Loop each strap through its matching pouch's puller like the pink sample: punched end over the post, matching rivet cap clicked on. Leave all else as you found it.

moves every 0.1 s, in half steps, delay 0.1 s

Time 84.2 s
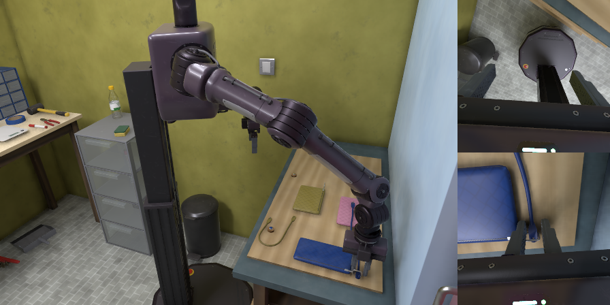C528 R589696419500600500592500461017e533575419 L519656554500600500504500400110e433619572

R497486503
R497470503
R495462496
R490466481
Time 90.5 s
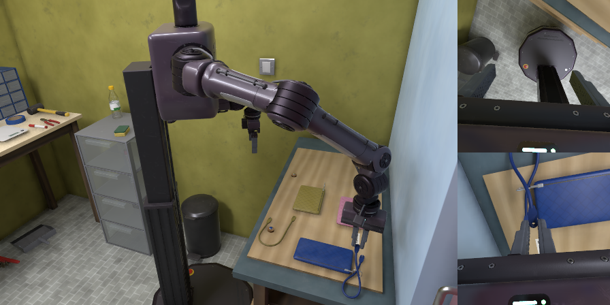C528 R590679430499600500406499535012e534564417 L519656554500600500504500400110e433619572

R512514521499470497500e518518528
R505506510500484500500
hold
hold
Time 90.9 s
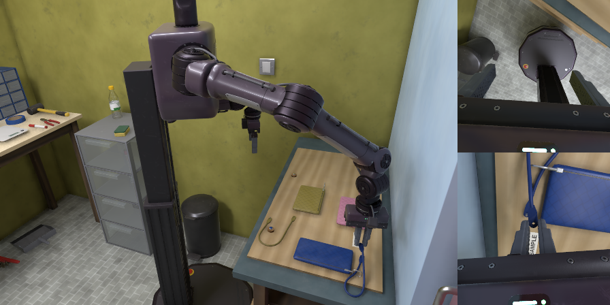C528 R594683434500600500401499515012e536566421 L519656554500600500504500400110e433619572

hold
R505514498501512498500
R514530496499520497500
R511532498498516499500
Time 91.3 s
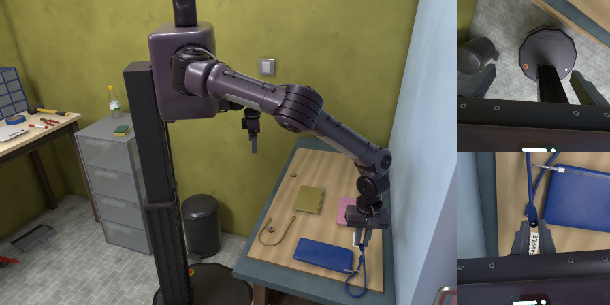C528 R595685433500600500402500521012e537569424 L519656554500600500504500400110e433619572

R506524500500510500500
R502512501
hold
hold
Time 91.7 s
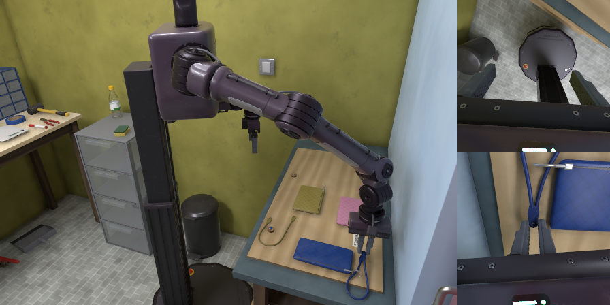C528 R597690433500600500404500527012e538573427 L519656554500600500504500400110e433619572

hold
R499504510498500499500
R502512518
R502512513
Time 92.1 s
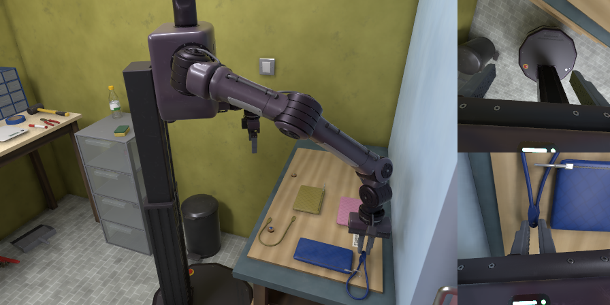C528 R597691434500600500404500527012e538574429 L519656554500600500504500400110e433619572

R499510504
R496508499
R494506498
hold
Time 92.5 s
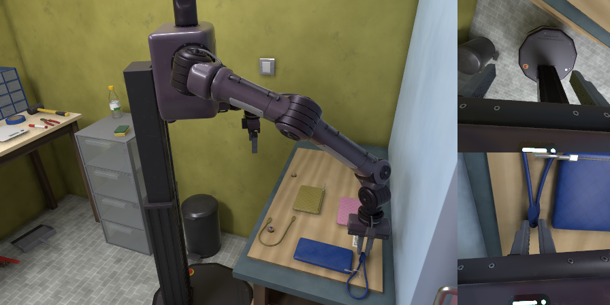C528 R597694435500600499404500527012e538576430 L519656554500600500504500400110e433619572

R497500501
hold
hold
R496500501
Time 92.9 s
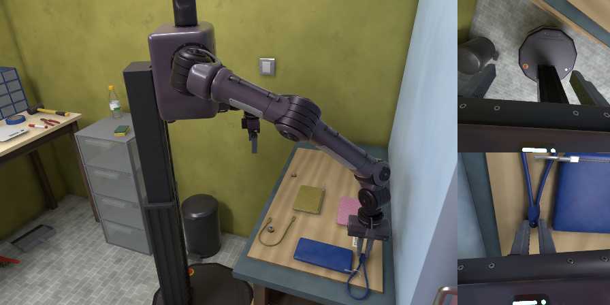C528 R597694434500600500404500527012e538576431 L519656554500600500504500400110e433619572

R496502501
R497504501
R497506501
R497508501
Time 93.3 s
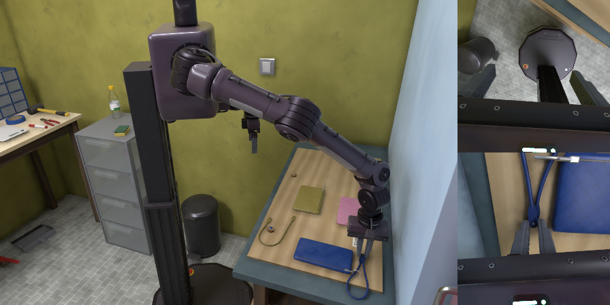C528 R597695434500600499404500527012e538577432 L519656554500600500504500400110e433619572

R497510501
R497514501
R497518501
R496520501
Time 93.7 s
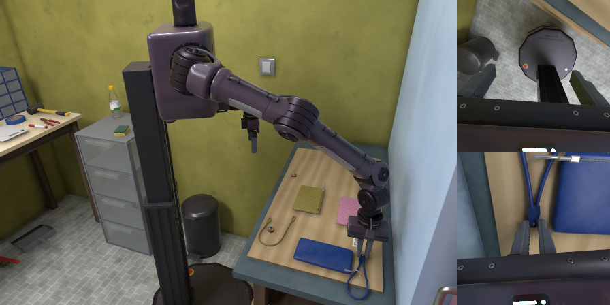C528 R597695434500600499404500527012e539578433 L519656554500600500504500400110e433619572

R497524501
hold
hold
hold
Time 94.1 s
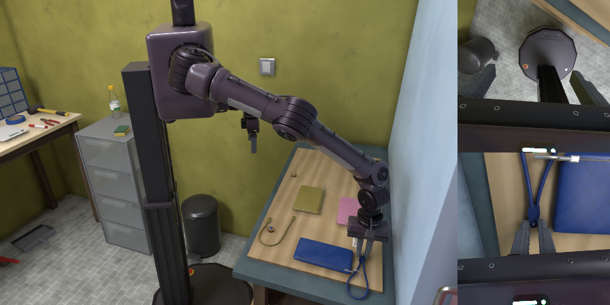C528 R597695434500600499404500528012e539579434 L519656554500600500504500400110e433619571

R497516501
R497510501
R497502501
R497494501
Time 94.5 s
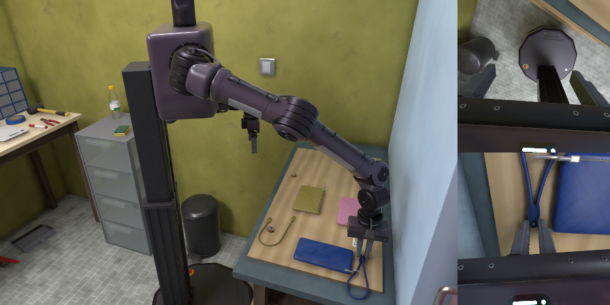C528 R597695434500600499404500527012e539578433 L519656554500600500504500400110e433619571

R497488501
R495482502
hold
R495492502
